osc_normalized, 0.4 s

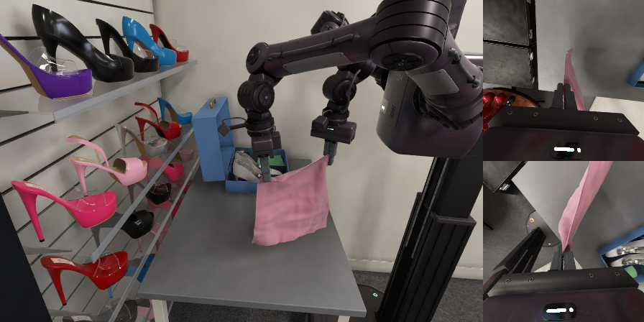R 305 116 297, -3 -7 -100, 91 -41 0, 2. L 476 258 298, -17 -3 -98, 15 -99 0, 2. Base. Camera 436 890 629, 15 -90 -42, -98 -18 2

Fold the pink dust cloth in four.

[0.000, 0.000, 0.000, 0.000, 0.000, 0.000, 1.00, 0.000, 0.000, 0.000, 0.000, 0.000, 0.000, 0.99, 0.000, 0.000, 0.000]
